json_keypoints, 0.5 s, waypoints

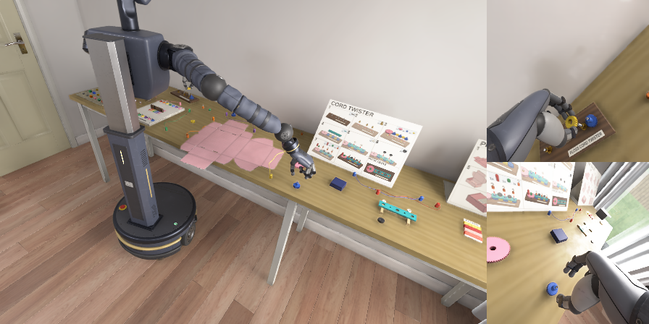R -84 -850 76, 1 0 -100, 9 -100 0, 42, tips 15 18 124, 24 76 125, 7 75 125, -10 40 66, -21 39 59. L 589 23 96, 0 0 -100, -89 45 -1, 18, tips 15 -29 124, 24 -62 125, 7 -63 125, -10 -41 61, -21 -40 55. Base. Camera -963 -806 723, 79 19 -59, 29 -95 8
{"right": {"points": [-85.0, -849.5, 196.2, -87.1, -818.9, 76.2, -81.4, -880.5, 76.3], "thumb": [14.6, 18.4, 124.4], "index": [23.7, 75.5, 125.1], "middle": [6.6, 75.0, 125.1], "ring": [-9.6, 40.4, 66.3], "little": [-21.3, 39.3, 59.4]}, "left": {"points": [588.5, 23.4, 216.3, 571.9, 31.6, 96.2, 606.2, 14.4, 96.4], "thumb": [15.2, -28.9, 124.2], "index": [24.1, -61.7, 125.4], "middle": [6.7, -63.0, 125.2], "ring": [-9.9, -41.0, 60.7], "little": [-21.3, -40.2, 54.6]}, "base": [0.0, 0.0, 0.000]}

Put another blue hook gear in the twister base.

{"right": {"points": [-88.1, -848.2, 181.0, -90.7, -817.8, 60.9, -85.0, -879.4, 61.1], "thumb": [14.7, 17.7, 124.4], "index": [23.7, 75.6, 125.1], "ring": [-9.7, 40.4, 66.4], "little": [-21.1, 39.2, 59.3]}, "left": {"points": [590.8, 23.6, 211.2, 580.7, 28.2, 91.2, 602.0, 18.2, 91.3], "thumb": [15.9, -34.1, 123.1], "index": [23.0, -58.5, 124.8], "middle": [6.6, -59.9, 124.1], "ring": [-10.1, -40.3, 60.4], "little": [-20.9, -40.2, 54.5]}}
